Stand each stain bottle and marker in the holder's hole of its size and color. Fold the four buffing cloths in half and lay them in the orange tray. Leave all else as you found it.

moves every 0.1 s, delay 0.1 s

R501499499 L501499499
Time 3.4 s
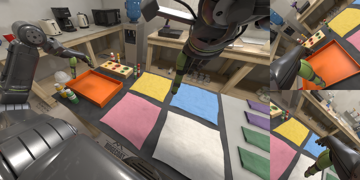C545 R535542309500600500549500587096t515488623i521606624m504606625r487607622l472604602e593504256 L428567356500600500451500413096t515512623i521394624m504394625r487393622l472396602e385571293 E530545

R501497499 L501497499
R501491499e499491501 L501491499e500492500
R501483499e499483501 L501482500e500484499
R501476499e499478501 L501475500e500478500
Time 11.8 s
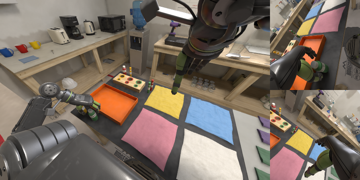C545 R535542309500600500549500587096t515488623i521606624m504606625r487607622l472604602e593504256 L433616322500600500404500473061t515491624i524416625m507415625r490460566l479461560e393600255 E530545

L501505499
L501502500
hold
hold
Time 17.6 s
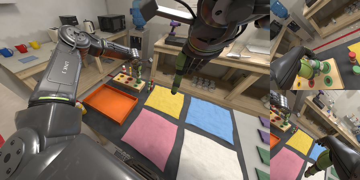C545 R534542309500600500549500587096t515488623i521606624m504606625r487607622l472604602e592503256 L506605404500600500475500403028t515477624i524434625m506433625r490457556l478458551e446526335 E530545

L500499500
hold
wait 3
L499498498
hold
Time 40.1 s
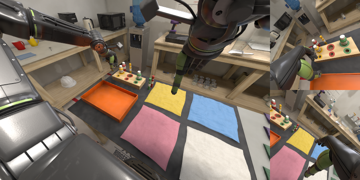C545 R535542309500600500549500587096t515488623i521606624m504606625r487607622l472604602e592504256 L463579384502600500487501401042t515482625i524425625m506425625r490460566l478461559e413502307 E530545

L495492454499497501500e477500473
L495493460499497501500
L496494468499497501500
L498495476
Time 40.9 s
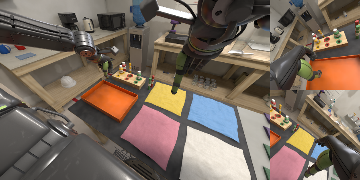C545 R535542309500600500549500587096t515488623i521606624m504606625r487607622l472604602e592504256 L460575361501600500493500400042t515482625i524425625m506425625r490460566l478461559e403498290 E530545

L501499499
hold
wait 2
L500498500
L498496502501500500500
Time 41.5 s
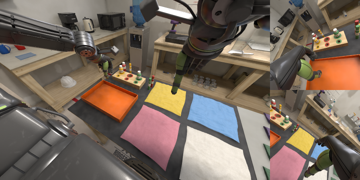C545 R535542309500600500549500587096t515488623i521606624m504606625r487607622l472604602e592504256 L460575361500600500492500400042t515482625i524425625m506425625r490460566l478461559e403498290 E530545

L496494506502500500500e493507500
L494492509503501500500e488513501
L492490512503502500500e486516502
L490489514504502500500e484519502
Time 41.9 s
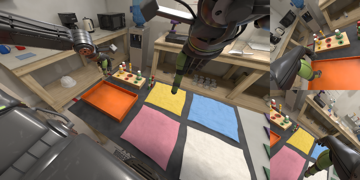C545 R535542309500600500549500587096t515488623i521606624m504606625r487607622l472604602e592504256 L458573364501600502492503400042t515482625i524425625m506425625r490460566l478461559e400501290 E530545

L488488516504502499500e483523503
L486488517504502499500e482527503
L484489519504502500500e483531505
L482491520504503500500e484535507
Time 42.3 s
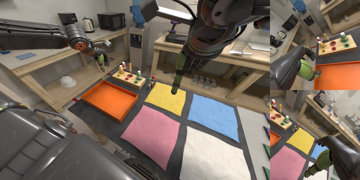C545 R535542309500600500549500587096t515488623i521606624m504606625r487607622l472604602e592504256 L453568371502600508489508401042t515482625i524425625m506425625r490460566l478461559e393511291 E530545

L481493520503503500500e485538508
L480496520503504500500e488543511
L482500521502504500500e491546513
L484504521501505500500e497547517
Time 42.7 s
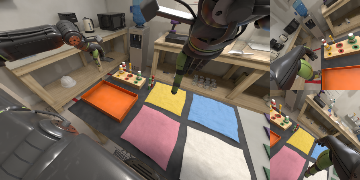C545 R535542309500600500549500587096t515488623i521606624m504606625r487607622l472604602e593504256 L445566381503599512484513402042t515482625i524425625m506425625r490460566l478461559e387527295 E530545

L487508520499506501500e501547518
L492513519498508501500
L499517518498510500500e513548524
L506520517497512500500e519544524
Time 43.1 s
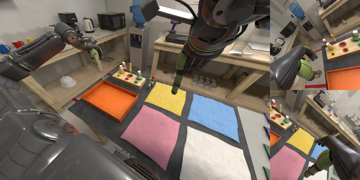C545 R535542309500600500549500587096t515488623i521606624m504606625r487607622l472604602e593504256 L439570390504599511475512404042t515482625i524425625m506425625r490460566l478461559e388549303 E530545

L514520516496514501500e526540527
L522522515496516501500e532537528
L531522512496518500500e537533528
L538520509496520500500e542529527
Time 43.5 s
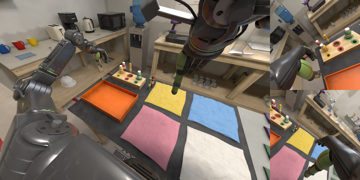C545 R535542309500600500549500587096t515488623i521606624m504606625r487607622l472604602e593504256 L444579397506600504455506411042t515482625i524425625m506425625r490460566l478461559e398566315 E530545

L545517506497522501500e546522527
L551513503498524501500e548516525
L555509499499526501500e550511523
L557505495499526500500e551506520
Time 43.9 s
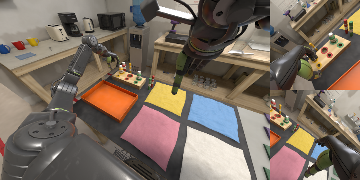C545 R535542309500600500549500587096t515488623i521606624m504606625r487607622l472604602e593504256 L463588400506600496429501430042t515482625i524425625m506425625r490460566l478461559e418576326 E530545

L559501492500526500500e551501517
L558497489501526500500e550497514
L556494486501526501500e549493511
L554492483502526500500e546491509
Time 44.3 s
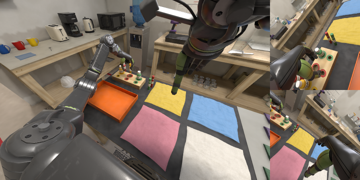C545 R535542309500600500549500587096t515488623i521606624m504606625r487607622l472604602e592504256 L488589398503600494407501463042t515482625i524425625m506425625r490460566l478461559e439577334 E530545

L549490482502524500500e541489505
L545489481502522500500e539488503
L540489481503520500500e535488502
L534490482503518500500e530489500
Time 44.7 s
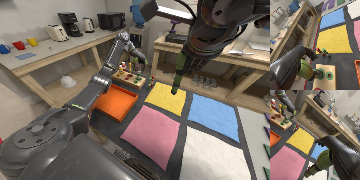C545 R535542309500600500549500587096t515488623i521606624m504606625r487607622l472604602e592503256 L510586391501600496400501499042t515482625i524425625m506425625r490460566l478461559e458573337 E530545

L529490483502515500500e526490499
L523491485502512500500
L517493488501510500500
L512494491501507500500
